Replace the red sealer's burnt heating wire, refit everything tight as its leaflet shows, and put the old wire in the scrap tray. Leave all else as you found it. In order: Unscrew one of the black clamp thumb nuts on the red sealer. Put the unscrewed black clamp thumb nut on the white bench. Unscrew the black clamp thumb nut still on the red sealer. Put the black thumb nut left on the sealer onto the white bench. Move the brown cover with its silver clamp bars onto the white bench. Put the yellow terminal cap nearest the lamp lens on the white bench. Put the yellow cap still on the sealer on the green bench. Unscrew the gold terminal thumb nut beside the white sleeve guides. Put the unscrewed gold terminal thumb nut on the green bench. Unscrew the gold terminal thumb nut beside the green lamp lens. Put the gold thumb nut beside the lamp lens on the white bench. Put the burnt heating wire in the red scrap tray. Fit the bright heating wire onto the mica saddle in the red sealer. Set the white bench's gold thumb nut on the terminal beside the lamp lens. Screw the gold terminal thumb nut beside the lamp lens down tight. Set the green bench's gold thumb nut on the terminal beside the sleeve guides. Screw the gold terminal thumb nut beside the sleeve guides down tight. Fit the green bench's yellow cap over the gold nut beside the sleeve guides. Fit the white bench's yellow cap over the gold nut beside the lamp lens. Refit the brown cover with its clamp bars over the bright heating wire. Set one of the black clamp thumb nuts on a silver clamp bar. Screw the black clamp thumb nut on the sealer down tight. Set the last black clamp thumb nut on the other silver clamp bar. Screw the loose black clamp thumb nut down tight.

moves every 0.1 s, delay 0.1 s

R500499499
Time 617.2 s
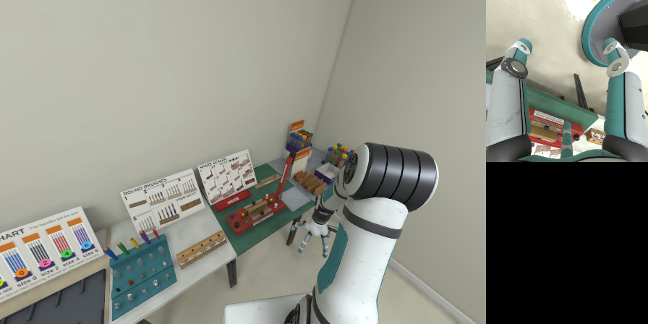C536 R587693354500600500401500488158t500410647i585472647m553573647r447573647l415472647e565547301

R493499498500504500500t500504500i496501500m498497500r502497500l504501500
R482499496500511500500t500507500i493502500m496494500r504494500l507502500
R468499494500518500500t500510500i491503500m494492500r506492500l509503500
R457499492500524500500t500510500i491503500m494492500r506492500l509503500
R452500491500528500500t500508500i490503500m494492500r506492500l510503500
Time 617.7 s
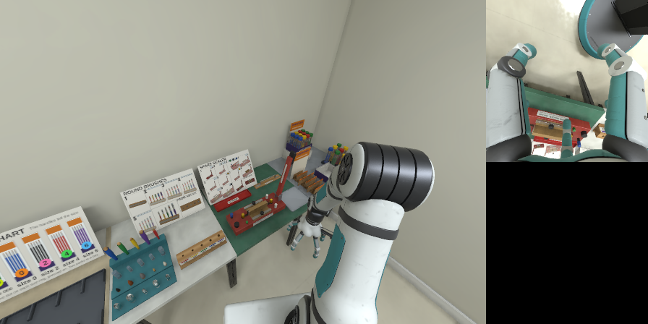C536 R577693352500600500400500508145t500419647i577475647m547565647r453565647l423475647e561545300

R451500491501530500500t500506500i490503500m494492500r506492500l510503500
R450499491500530501500t500505500i490504500m494491500r506491500l510504500
R450499491500529501500t500506500i490504500m494491500r506491500l510504500
R450500491500529501500t500507500i490504500m494491500r506491500l510504500
R451500491500529501500t500508500i489503500m493491500r507491500l511503500
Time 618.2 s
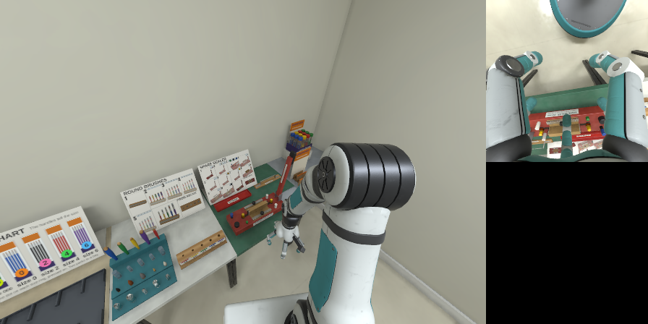C536 R551693348501600500419501558117t500430647i561480647m538552647r462552647l439480647e550543296

R451499490500530501500t500508500i489503500m493491500r507491500l511503500
R450499491500530501500t500508500i489503500m493491500r507491500l511503500
R450499491500529501500t500508500i489504500m493491500r507491500l511504500
R452499491500528501500t500508500i489504500m493491500r507491500l511504500
R457499492500526501500t500509500i489504500m493491500r507491500l511504500
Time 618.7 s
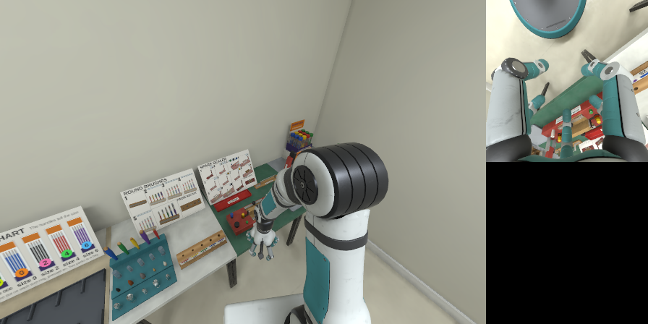C536 R524693343501600500461501592086t500443647i545485647m528539647r472539647l455485647e540542294

R464499494500522501500t500510500i489504500m493490500r507490500l511504500
R477499496500514502500t500511500i489503500m493490500r507490500l511503500
R491499498500506502500t500511499i489503499m493490499r507490499l511503499
Rt500511499i489503499m493490499r507491499l511503499
R501500500t500511500i489504500m493491500r507491500l511504500
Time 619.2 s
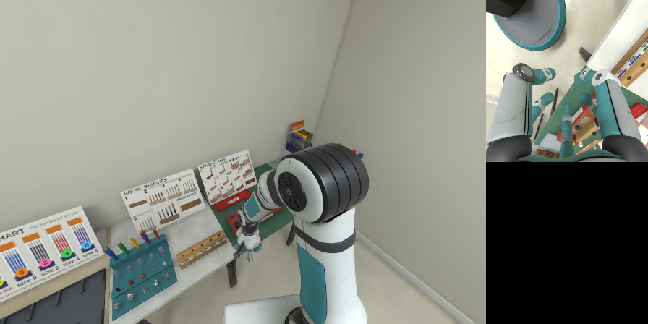C536 R511693341500600500488500599051t500459647i529490647m518524647r482524647l471490647e534543293

Rt500511500i489504500m493491500r507491500l511504500
Rt500511500i489504500m493490500r507490500l511504500
Rt500511500i494502500m496495500r503495500l506502500
Rt500511500i494502499m496495499r503495499l506502499 B501499501
Rt500511500i496501499r502497499 B504496503
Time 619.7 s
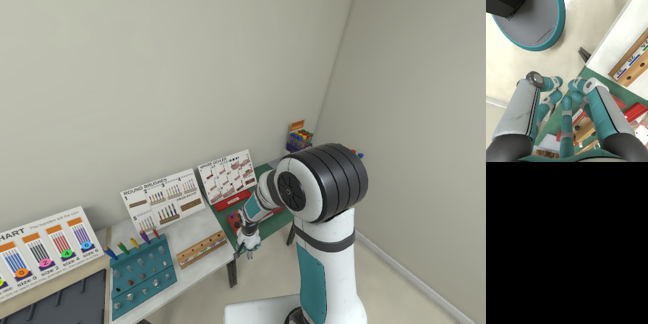C536 R510693341500600500488500599021t500477647i515495647m509513647r491513647l485495647e533543294

Rt500505500 B509489508
Rt500502498i494502497m496495497r504494497l506502497 B516482513
Rt500502500i499500500m500499500r501499500l501500500 B522475518
Rt500501500 B528469522
Rt500503499i498501498m498497498r502498498l502501498 B533464527
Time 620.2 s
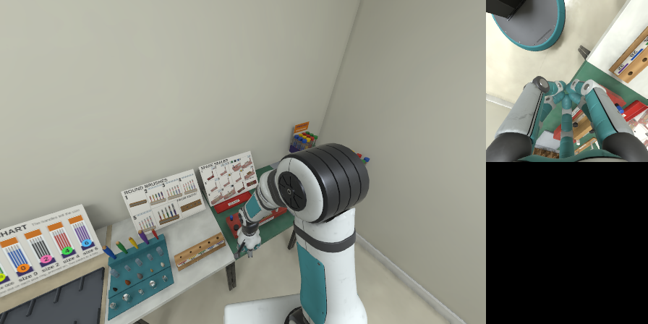C536 R511693341500600500488500599010t500485646i511496646m507510646r493510646l489496646e533543293

Rt500501500i500501500m500500501r501500500l500501500 B538460531
Ri500501500m499499500r501499500l500501500 B541456533
Rt500502499i497502499m498497498r502497498l503502499 B544452535
Rt500500501i501500501m500500499r500499500l499500501 B546450537
Rt500501500i501500500m500499499l499500500 B548449539
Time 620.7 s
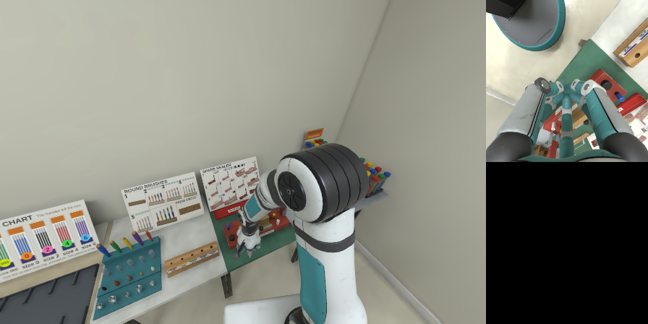C536 R511693341500600500488500599009t500486646i511496646m507509646r493509646l489496646e532543292

Rt500503499i497501498m497496498r503496498l503501498 B548449539
Rt500501500i500501500m500500501r501500500l500500501 B548449539
Rt500502499i498501499m499499499r502498498l502501499 B546450538
Rt500501500i501500501m500501500r499501500l499500501 B544453536
Rr499500500 B541456533
